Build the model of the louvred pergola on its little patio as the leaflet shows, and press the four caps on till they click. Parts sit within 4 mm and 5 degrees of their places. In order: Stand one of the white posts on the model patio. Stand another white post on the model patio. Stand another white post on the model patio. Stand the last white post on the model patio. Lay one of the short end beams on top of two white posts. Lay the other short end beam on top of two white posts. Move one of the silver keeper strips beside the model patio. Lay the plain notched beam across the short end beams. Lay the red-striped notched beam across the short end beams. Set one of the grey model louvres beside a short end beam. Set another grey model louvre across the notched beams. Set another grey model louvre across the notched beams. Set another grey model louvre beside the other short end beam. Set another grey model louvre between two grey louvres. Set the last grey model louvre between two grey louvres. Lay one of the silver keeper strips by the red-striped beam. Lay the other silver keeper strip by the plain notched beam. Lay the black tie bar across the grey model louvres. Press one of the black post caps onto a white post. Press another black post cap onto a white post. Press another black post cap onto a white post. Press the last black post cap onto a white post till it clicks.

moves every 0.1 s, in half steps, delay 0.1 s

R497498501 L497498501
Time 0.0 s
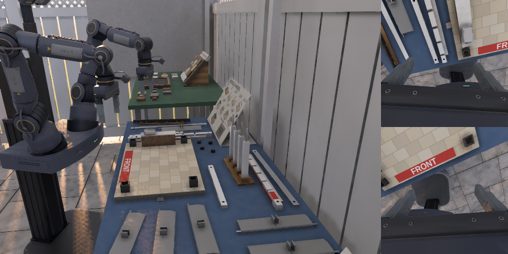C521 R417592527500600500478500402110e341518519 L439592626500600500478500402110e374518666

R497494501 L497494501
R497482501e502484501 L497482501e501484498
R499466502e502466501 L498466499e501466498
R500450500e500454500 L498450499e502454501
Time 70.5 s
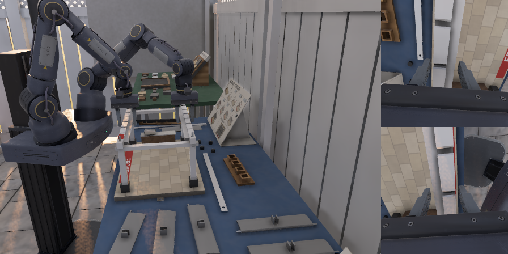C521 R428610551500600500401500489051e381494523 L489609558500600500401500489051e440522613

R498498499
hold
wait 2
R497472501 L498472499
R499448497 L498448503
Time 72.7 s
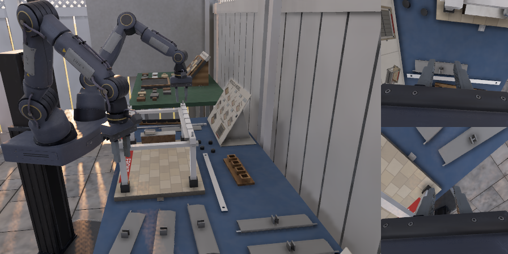C521 R440611469500600500449500414034e383500491 L482611641500600499401500487034e416510654

R513596400500462500500 L486596598
R512596409500462500500 L488596591
R510598417498464499500 L488596583
R510590429499468497500 L489588573
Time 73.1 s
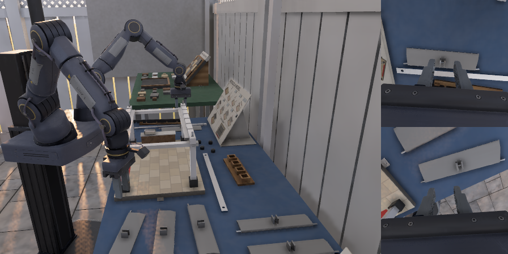C521 R443630449499600500474500403034e396514479 L480631660500600499401500488034e421519663

R505576445499476497500 L491574555
R503554467498484499500 L494552534
R502530485498492499500 L495528516
hold
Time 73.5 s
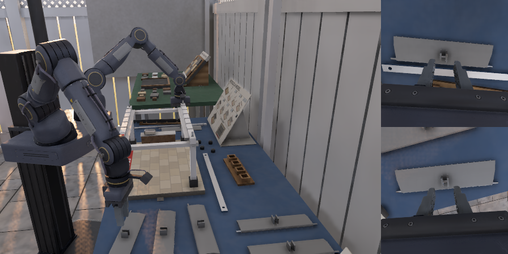C521 R444645439500600500489500401034e401527469 L479645670500600499401500488034e425529669

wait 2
R497498501
hold
L500498500
hold
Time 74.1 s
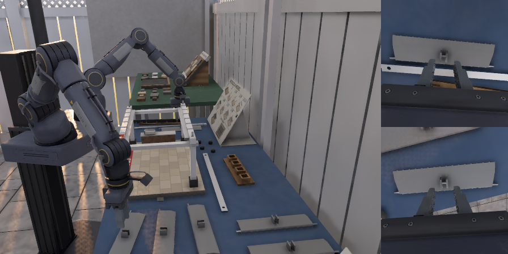C521 R444645438500600500489500401034e402528469 L479646670500600499401500488034e425529669

hold
L498498499
hold
R499504502 L498502499
R500528500 L500528500502502501500
R502554501 L500554500
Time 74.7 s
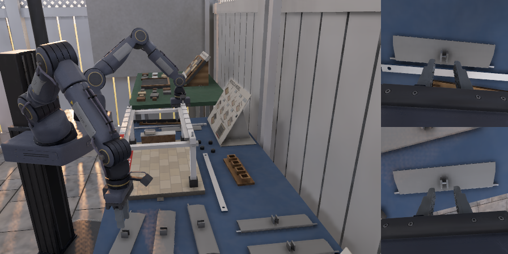C521 R444646439500600500489500401034e402528469 L479646670500600500401500488034e425530669

R502560501 L500558500
R500546500500498500466 L499544502501500498466
R497526498 L497524501501500498500
L496512500
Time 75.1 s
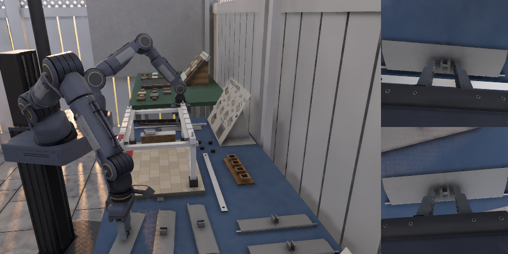C521 R444657439500600500490500400034e406535466 L479657670500600500401500489034e430536670

hold
R499500502
hold
hold
hold
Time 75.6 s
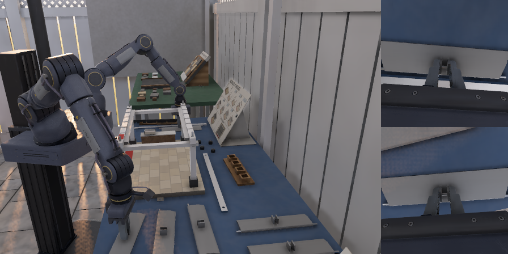C521 R444658438500600500490500400017e406536466 L479658670500600501401500489017e431537670

hold
R497476501 L500478500
R497450501501502498500 L498456499
R500426504501504498500 L498442496
R500414512502510501500 L494440487
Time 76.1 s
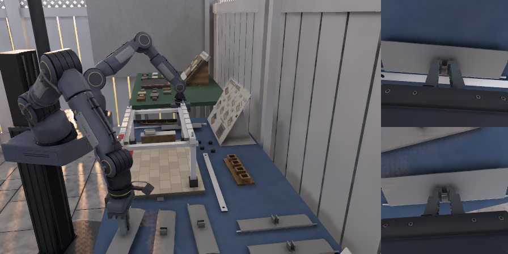C521 R444652439500600500489500401017e404533467 L479652670500600501401500489017e429535669

R504394525499518502500 L490438462
R506378541500526500500 L483432434
R505372554500530500500 L474430415
R506374564502534501500 L471426404
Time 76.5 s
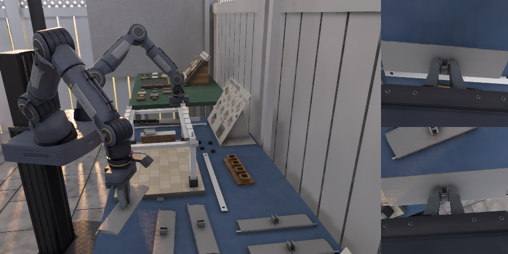C521 R446630445500600500476500403017e398519474 L477640661500600501401500489017e424524665

R508380580502536501500 L471424397
R507390590500536500500 L471428397
R506406604500534500500 L473434405
R508420616502532501500 L475440413
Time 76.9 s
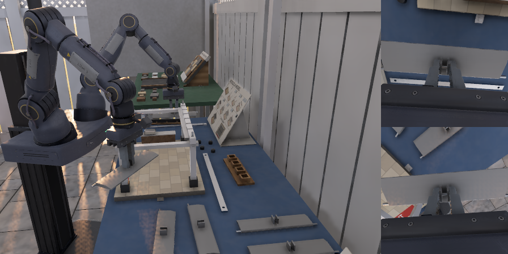C521 R448606461501600500452500412017e389505487 L471625640500600501401500489017e418512656

R509434629502532501500 L480452428
R509448633500532500500 L486466450
R508462635500532500500 L491482476
R508470642502534501500 L496492491
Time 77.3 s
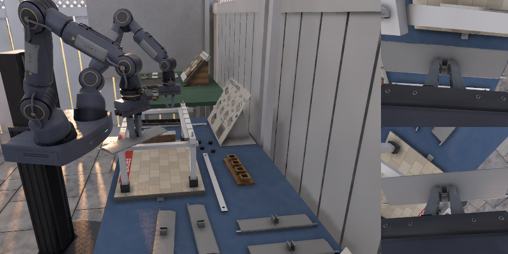C521 R450593487500600500434500425017e382498497 L467616627500600501401500489017e413506651

R508482642502536501500
R509492641500538500500
R509502641500540500500
R510510639501540498500
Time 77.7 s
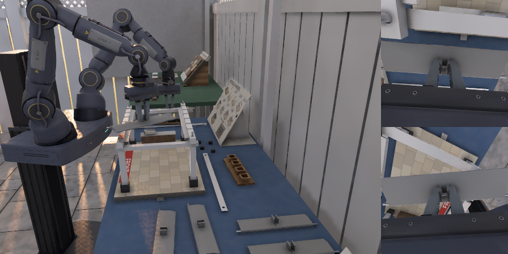C521 R452590517500600499417499445017e383496506 L467616627500600501401500489017e413506650

R512516640501540498500
R512516640503542499500
R511518634503540499500e533518589
R509522622501536498500
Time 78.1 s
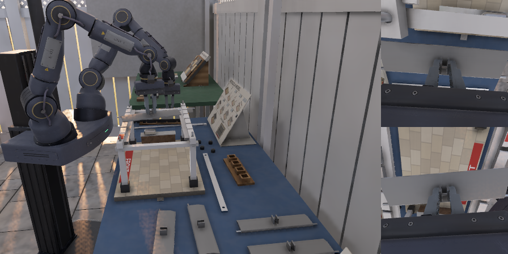C521 R455594545500600500404500471017e389497521 L467616627500600501401500489017e413506650

R507524593500528500500
R504524563500520500500
R500516528
hold
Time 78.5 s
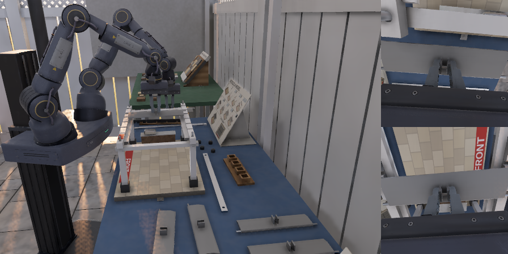C521 R457599563500600499401500489017e394501536 L467616627500600500401500489017e413506650

R497498498
hold
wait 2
R498498496
hold
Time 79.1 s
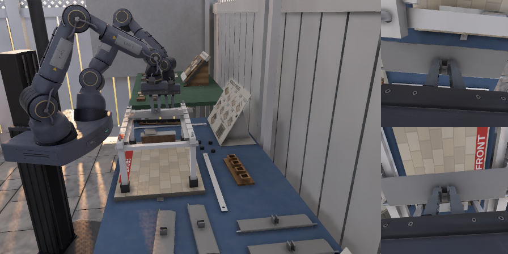C521 R457599563500600500401500488017e394501537 L467616627500600500401500489017e413506650

hold
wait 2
R498502499
R498508499503500499500
R498512499
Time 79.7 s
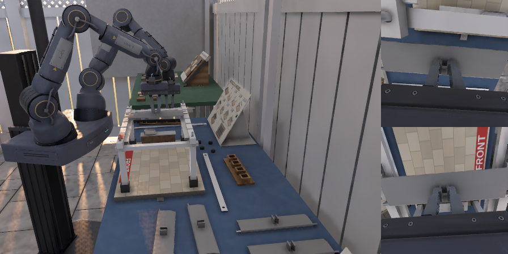C521 R457600563500600500401500488017e395502536 L467616627500600500401500489017e413506650

R498512496
R497510498
R497510498
R498510499
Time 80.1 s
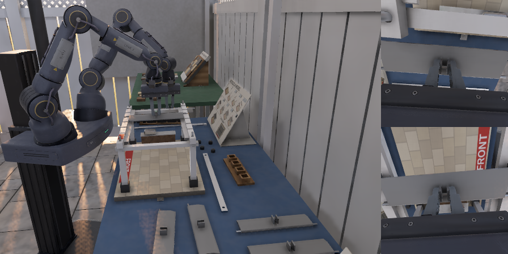C521 R457602563500600501401500488017e396502536 L467616627500600500401500489017e413506650

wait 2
R497498498
hold
R497500498500500500517
hold
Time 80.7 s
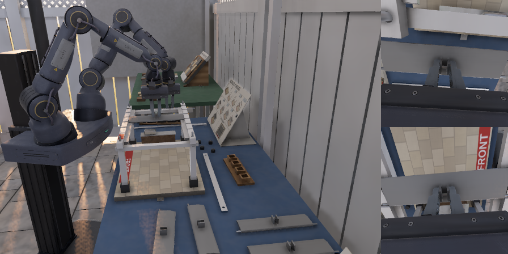C521 R457604563500600501401500488017e396503537 L467616627500600500401500489017e413506650

R498502499
R498502499
hold
hold
